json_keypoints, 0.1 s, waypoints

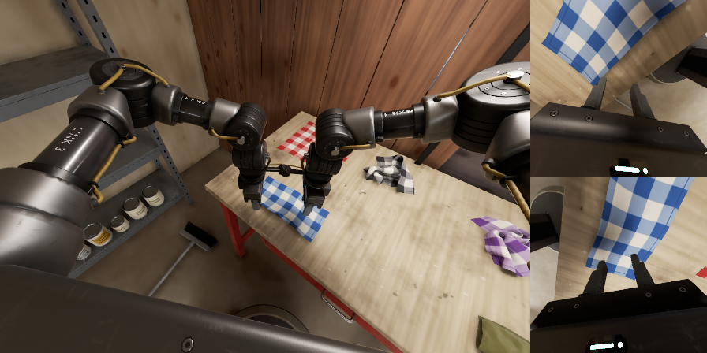R 480 -51 896, -2 4 -100, 99 10 -1, 43. L 471 106 896, 2 -4 -100, -99 -10 -2, 43. Base. Camera 126 15 1446, 63 12 -77, 18 -98 0
{"right": {"points": [481.7, -56.1, 1016.0, 448.5, -54.3, 896.5, 511.0, -47.7, 895.8]}, "left": {"points": [468.3, 111.4, 1015.6, 439.8, 102.9, 895.3, 502.0, 109.4, 896.3]}, "base": [0.0, 0.0, 0.000]}

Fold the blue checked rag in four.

{"right": {"points": [496.4, -58.9, 1018.9, 463.4, -58.7, 899.3, 525.1, -46.5, 898.9]}, "left": {"points": [467.7, 105.7, 1018.9, 439.5, 93.1, 898.8, 500.9, 105.2, 899.4]}, "base": [0.0, 0.0, 0.001]}
